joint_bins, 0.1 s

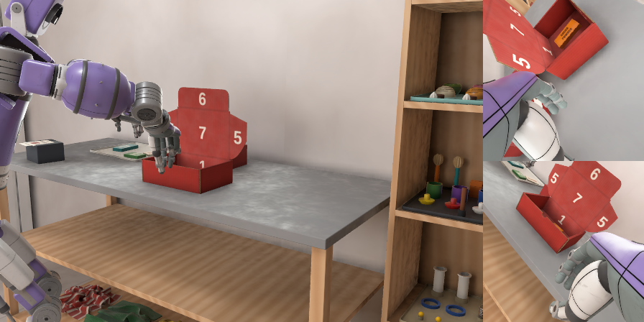R joints 75 96 -64 97 139 -56 -77, 404 -401 153, 9 15 -99, 52 84 17, 24, tips 15 27 124, 24 67 125, 6 66 125, -10 41 66. L joints 65 85 -46 133 72 -58 -4, 401 274 142, 9 25 -96, -65 74 13, 78, tips 15 0 124, 24 -93 126, 7 -93 125, -10 -40 66. Torso joints 439. Base. Camera 167 -1618 433, 34 92 -21, 94 -34 1

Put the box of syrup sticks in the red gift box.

128 128 128 128 128 128 128 62 128 128 128 128 128 128 128 128 128 128 128 128 123 144 124 116 147 148 101 206 128 128 128 128 128 128 128 128 128 128 128 128 128 128 128 128
